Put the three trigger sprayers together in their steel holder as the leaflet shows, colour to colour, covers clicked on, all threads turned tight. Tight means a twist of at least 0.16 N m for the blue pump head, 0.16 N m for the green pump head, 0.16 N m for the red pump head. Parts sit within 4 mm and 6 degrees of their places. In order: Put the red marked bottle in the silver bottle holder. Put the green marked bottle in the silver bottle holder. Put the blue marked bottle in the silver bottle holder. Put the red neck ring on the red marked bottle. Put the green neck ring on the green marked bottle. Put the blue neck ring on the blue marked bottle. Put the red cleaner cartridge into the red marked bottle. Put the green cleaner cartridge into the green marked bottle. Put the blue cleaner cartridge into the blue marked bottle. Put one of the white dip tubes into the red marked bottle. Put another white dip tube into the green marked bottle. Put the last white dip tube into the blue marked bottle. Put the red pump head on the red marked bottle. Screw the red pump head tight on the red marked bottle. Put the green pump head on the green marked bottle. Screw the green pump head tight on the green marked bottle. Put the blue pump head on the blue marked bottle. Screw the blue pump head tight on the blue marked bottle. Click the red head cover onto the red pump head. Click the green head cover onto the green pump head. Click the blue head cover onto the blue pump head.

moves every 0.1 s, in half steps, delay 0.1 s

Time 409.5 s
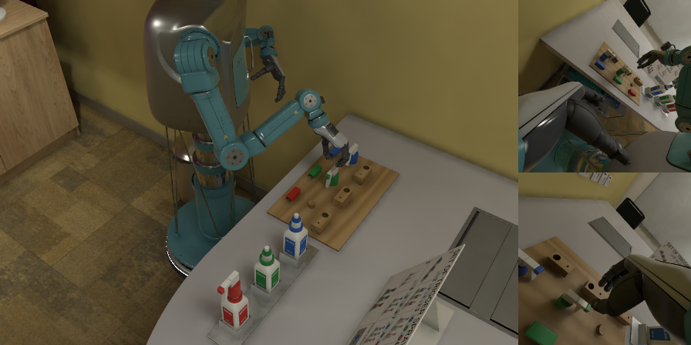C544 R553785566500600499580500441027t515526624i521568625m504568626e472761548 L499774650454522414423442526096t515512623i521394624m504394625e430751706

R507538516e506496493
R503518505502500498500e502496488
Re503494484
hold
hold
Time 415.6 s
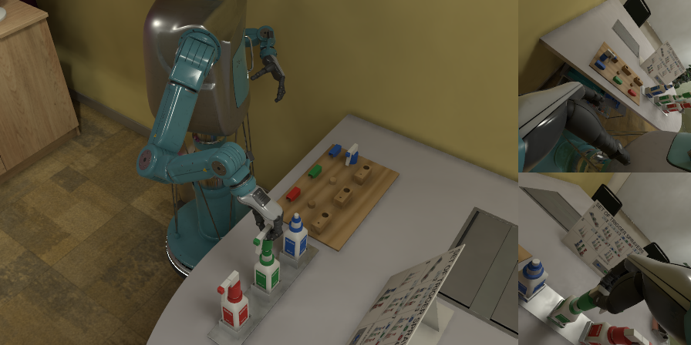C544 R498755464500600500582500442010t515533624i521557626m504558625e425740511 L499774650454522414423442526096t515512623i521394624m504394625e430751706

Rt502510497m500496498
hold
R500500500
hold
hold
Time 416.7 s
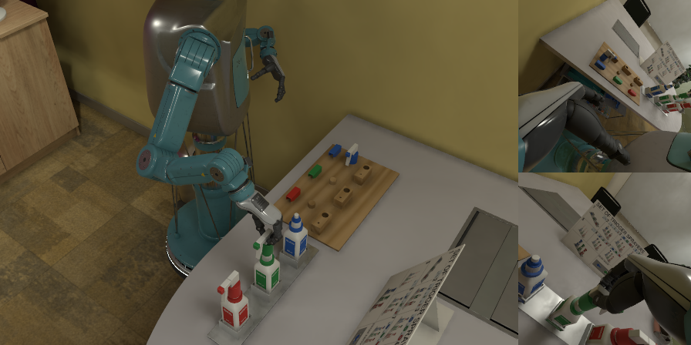C544 R498758464503600499582497443010t516533624i521557626m504558625e424742514 L499774650454522414423442526096t515512623i521394624m504394625e430751706

R500514500
R500518500
R500514500
hold
hold
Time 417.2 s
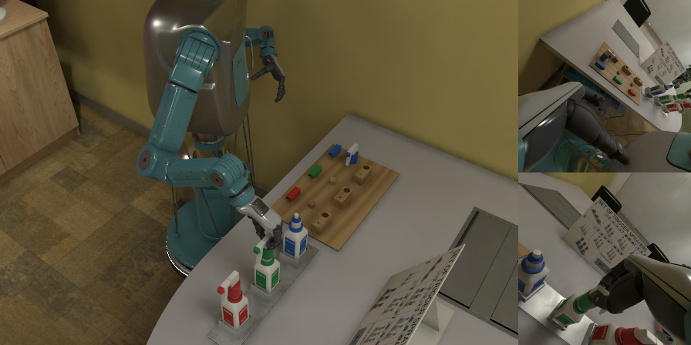C544 R498762464503600498582497443010t516533624i521557626m504558625e424744516 L499774650454522414423442526096t515512623i521394624m504394625e430751706

hold
hold
R500504498502546500500
R500504498502590500500
R500504498500608500500
R500504498498612500500
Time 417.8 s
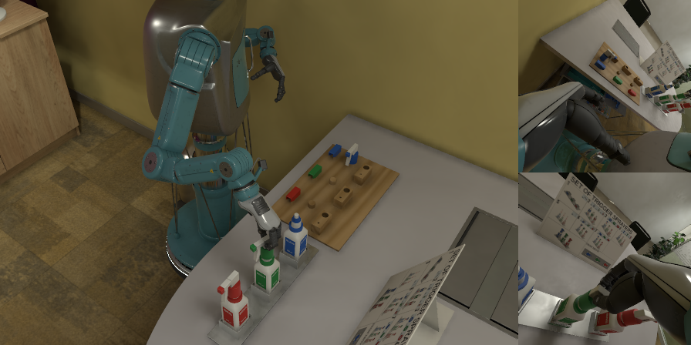C544 R498762463502600498553497415010t516533624i521557626m504558625e427746517 L499774650454522414423442526096t515512623i521394624m504394625e430751706

R498504498498612500500
R498504498500608500500
R498504498500588500500e605520517
R498504498500566500500e624534554
R500504502500556502500e629528567
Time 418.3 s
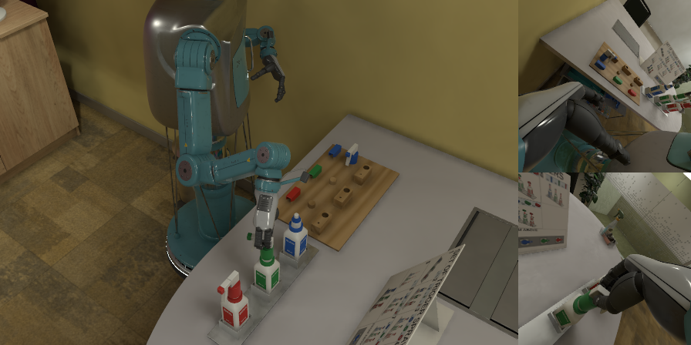C544 R498762462501600496466497406010t515533624i521557626m504558625e449752518 L499774650454522414423442526096t515512623i521394624m504394625e430751706

R500504502502554502500e615508556
R498504500500570502500e621484547
R498504500500592502500e635458539
R501504504500574502500e603458525
R503504505500534502500
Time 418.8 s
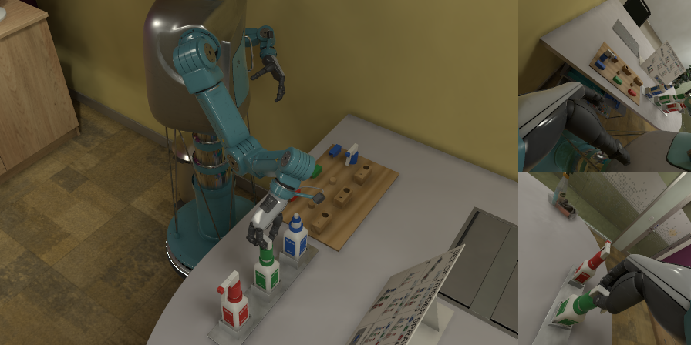C544 R498762463499600497417498444010t515533624i521557626m504558625e483751532 L499774650454522414423442526096t515512623i521394624m504394625e430751706

hold
hold
hold
R500504500502490500500t502508498i500494498m500497499e504502513
R500504500502478500500t501504499i500497499m500499499e505506524
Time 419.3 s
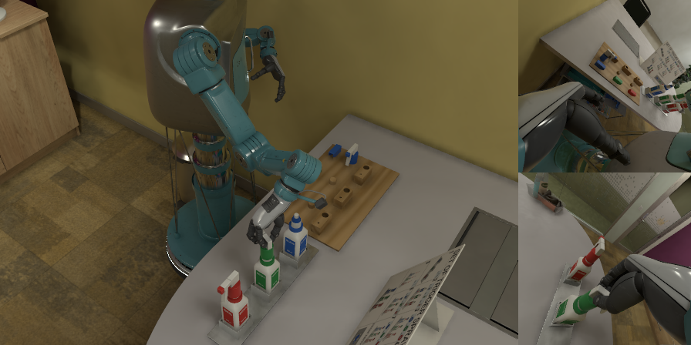C544 R498762463498600497413497450010t515533624i521557626m504558625e488748533 L499774650454522414423442526096t515512623i521394624m504394625e430751706

R500504500500468500500t499500500i500501500m500501500
R500500500500466500500t499499500
R500474500502478498500t499498500i500501500m500502501
R500452498505484497500t499498500i500502500m500503501e522482492
R502458498505458497500t500497500i500503500m500505500e513494505
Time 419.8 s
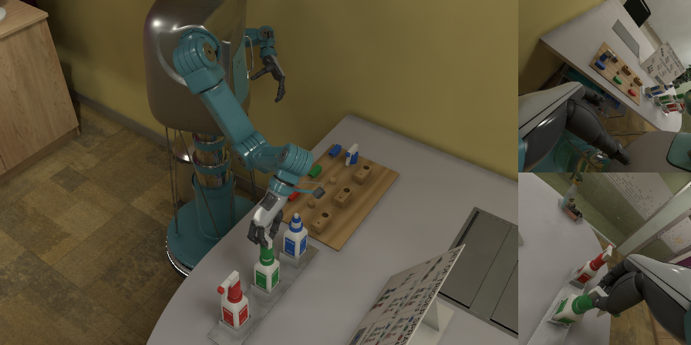C544 R498759463499600498427498431014t515530624i521559626m504559625e487750536 L499774649454522414423442526096t515512623i521394624m504394625e430751706

R502484502502422498500t500497500i500507500m500506500
R500500502500404500500t500499500
R500502500500400500500
R502500500500400500500
R500500502500400500500
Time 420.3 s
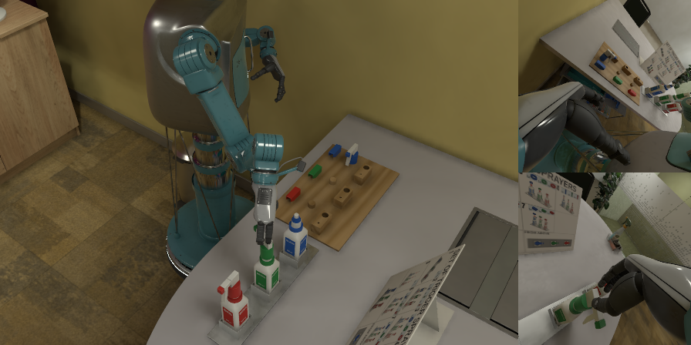C544 R498755463500600500493500400023t515528624i521566626m504566625e482754538 L499774650454522414423442526096t515512623i521394624m504394625e430751706

R500500502500400500500e440508465
R500500502500400500500
R498500502502400500500
R498500502502400498500e448484443
R500500500502400498500e420476431
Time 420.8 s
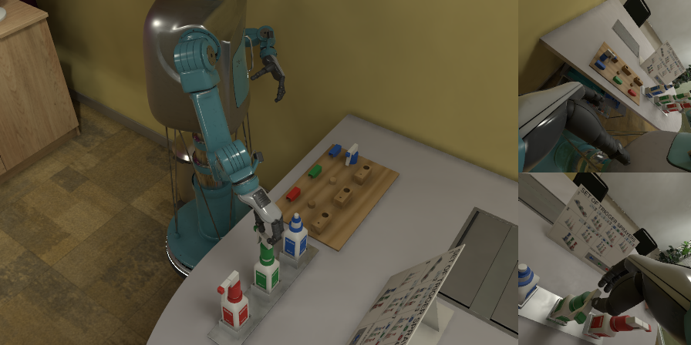C544 R498755464499600499575500434023t515528624i521566626m504566625e468755529 L499774650454522414423442526096t515512623i521394624m504394625e430751706

R498500500500400498500e393462421
R496500501502400500500e386442416
R498500502502400500500e401422417
R498502502504400501500e423404417
R496506499504406499500t500503500i500495499m500497500e450398427
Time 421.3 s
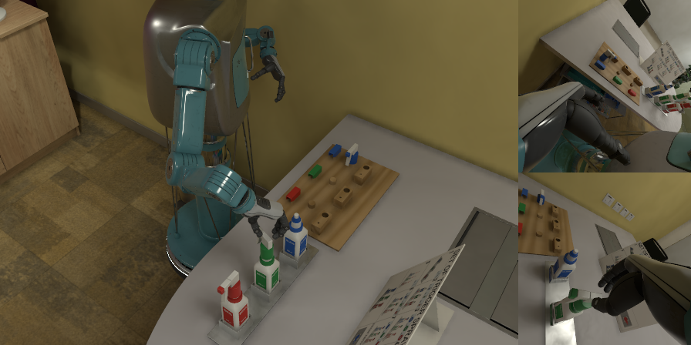C544 R498755464499600499598501521023t515528624i521566626m504566625e443743509 L499774650454522414423442526096t515512623i521394624m504394625e430751706

R496526499502442498500t500505500i500493499m500495500
R498546498t500505500i500494500m500495500e491488496
R500538500500504500500t500504500i500496500m500495500
R500514500500516500500t500504500i500495500m500495500
R500502500500530500500t500502500i500494500m500497500
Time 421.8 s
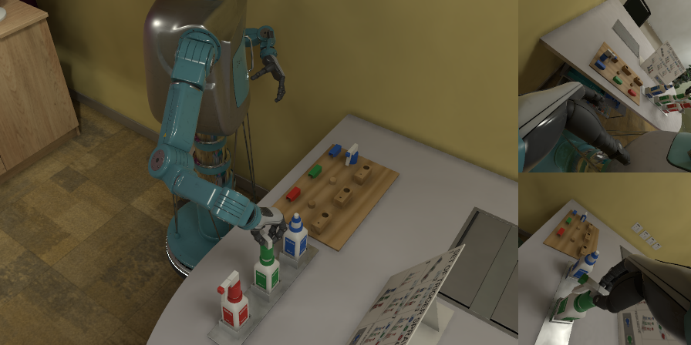C544 R498762464500600500586500551012t515533624i521559625m504560626e436731501 L499774650454522414423442526096t515512623i521394624m504394625e430751706

R500502500500546500500i500499499m500499499
R500502500502570500500t501510497i500497498m500497498
R500504498502590502500t503516495i499494497m500495498
R500502498500600500500t503517494i499492497m501493497
R500502500500602500500i499491497e491550553
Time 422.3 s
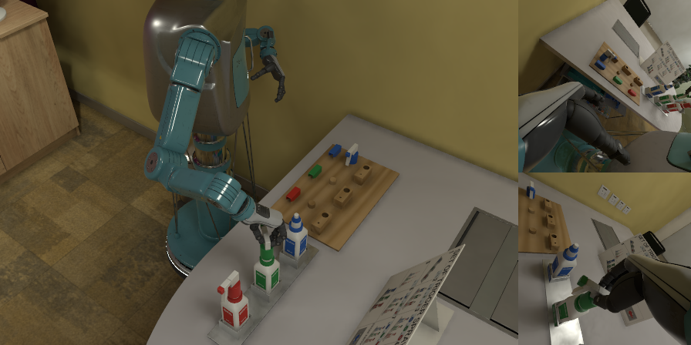C544 R498762464499600500600501495010t514534624i521557625m504560626e431739508 L499774650454522414423442526096t515512623i521394624m504394625e430751706

R500502500500602500500
R502502498500600500500m500493497
R502502498500600500500
R500502498500602500500e551528522
R500502498500602500500
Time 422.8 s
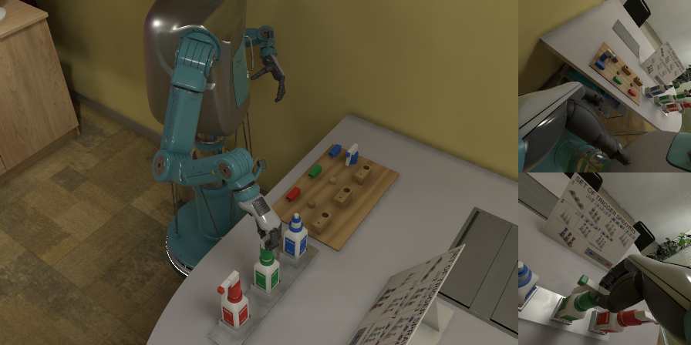C544 R498762464500600501556500417010t514534624i520557625m504560625e433750519 L499774650454522414423442526096t515512623i521394624m504394625e430751706

R500502498500602502500
R500502498500600502500
R498502498500598502500e593504504
R498502498500588502500e623512535
R500502498500574502500e636508554
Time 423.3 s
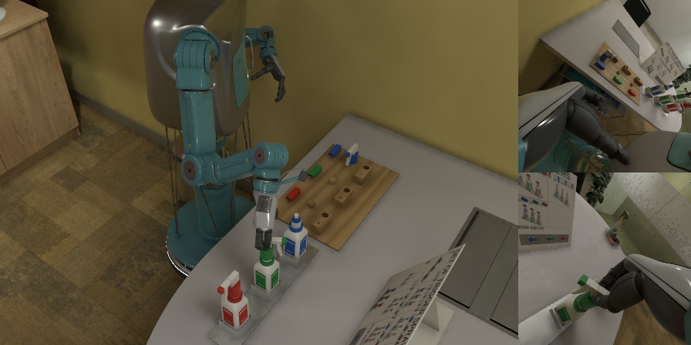C544 R498762463501600499468500405010t515534624i520557625m504560625e453754522 L499774650454522414423442526096t515512623i521394624m504394625e430751706

R502502502502568502500e626492552
R500502502502578502500e623470539
R498502500502586502500e623452529
R502502502502560502500t504516495
R502502502502524502500e533480507
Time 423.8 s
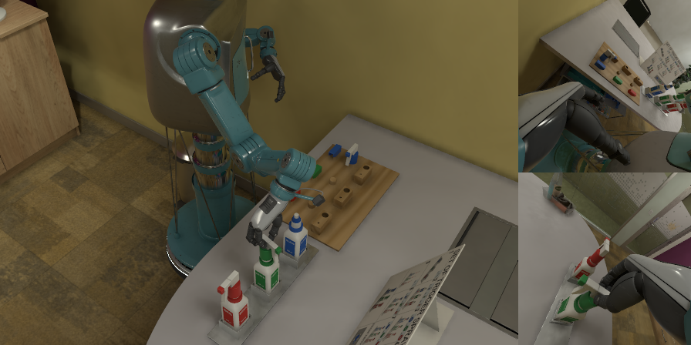C544 R498762463501600500415501448010t515534624i520557625m504560625e486749533 L499774650454522414423442526096t515512623i521394624m504394625e430751706

hold
R500502500500500500500
Rt502513496i500493497m500495498
R502502500500490500500t501505499i500497499m500498499e502504509
R500502500500478500500t500499500i500501500m500501500e504506519
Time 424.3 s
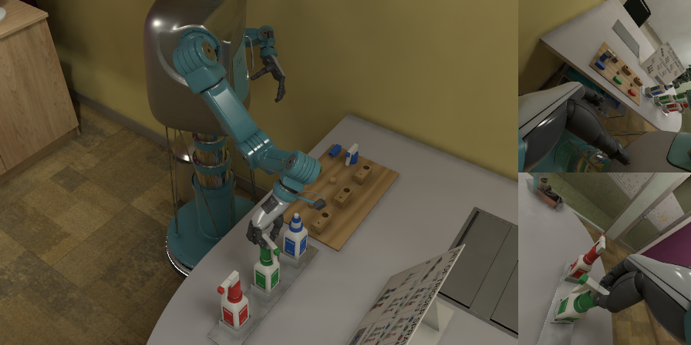C544 R498762463500600500413500451010t516534624i521557625m504559625e490747534 L499774650454522414423442526096t515512623i521394624m504394625e430751706

R500502500500470500500t500499500i500501500
R500498500500466500500t500498500i500502500m500502500
R500478498500476500500t500498500i500502500m500503500
R500454500500486500500t499496500i500506500m500505500
R502460500500462500500
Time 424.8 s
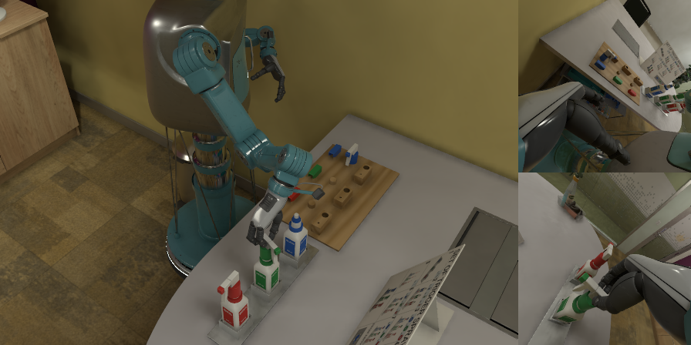C544 R498759463500600500426500432016t516530625i521561625m504562625e489749537 L499774650454522414423442526096t515512623i521394624m504394625e430751706

R502484500500424500500m500503500
R500498500500402500500
R500500500500398500500
R502500502500398500500
R502500502500398500500e441518478
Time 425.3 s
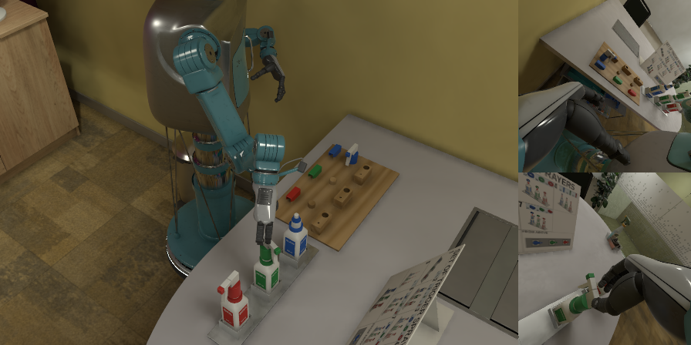C544 R498756463500600500492500400023t515528625i521566625m504566625e481754537 L499774650454522414423442526096t515512623i521394624m504394625e430751706

R500500502500398498500
R498500500500398498500e435500456
R500500500500398498500
R498500502502400500500
R498502502502398500500e428474432
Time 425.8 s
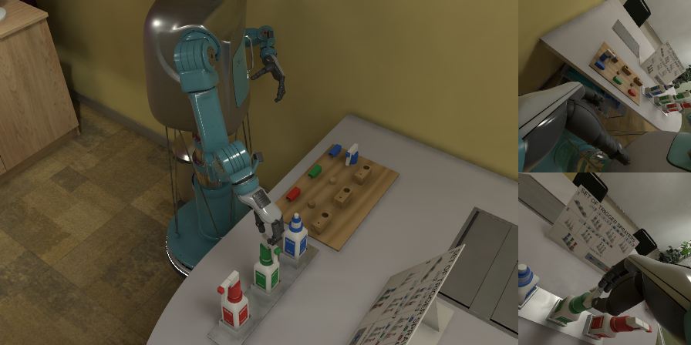C544 R498756464500600499575500434023t515528625i521566625m504566625e465756528 L499774650454522414423442526096t515512623i521394624m504394625e430751706

R498500500502398498500e396458420
R496500499502398498500e388438416
R498500502502398498500e404418417
R498500502502398500500e429400418
R498504500502404500500t500504500i500498500m500498500e456390424
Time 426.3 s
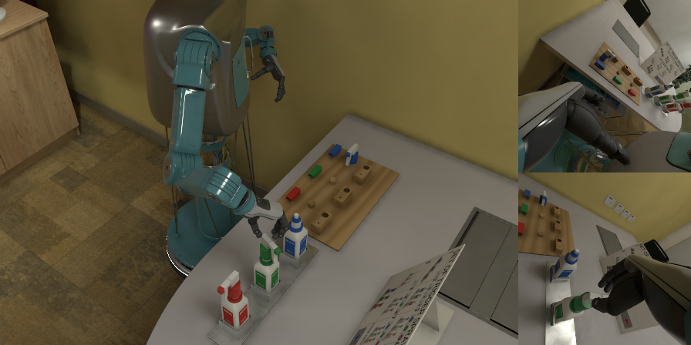C544 R498755464500600499597501523023t515528625i521566625m504566625e442743509 L499774650454522414423442526096t515512623i521394624m504394625e430751706

R498524500502438498500t500506500i500495500m500495500e480432457
R498546500t500506500e494484491
R498538500502502500500t500505500i500495500m500495500
R498516498500514500500t500505500i500495500m500495500
R500502498500528500500t500500499i500495500m500501500
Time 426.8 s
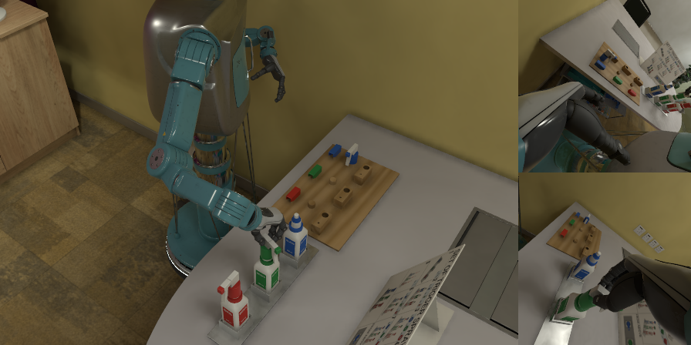C544 R498762464500600500584500555012t515533625i521560626m504560625e435729500 L499774650454522414423442526096t515512623i521394624m504394625e430751706

R500502500500544500500t500504499i500498500m500499500
R500502500500568500500t501511497i500496498m500497499
R500502500500590500500t503517495i500493497m500494498
R502502498500600500500t504518494i500491496m500493497
R502502498500602500500m500492496e486548550
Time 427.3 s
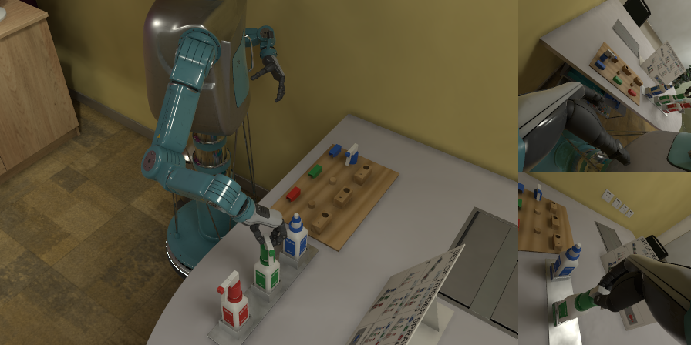C544 R498762464500600500600500500010t514535624i521558625m504561626e429738507 L499774650454522414423442526096t515512623i521394624m504394625e430751706

R500502498500602500500m501492497
R502502498500602500500
R502502498500602500500
R500502498500602498500e549532522
R500502498500604500500
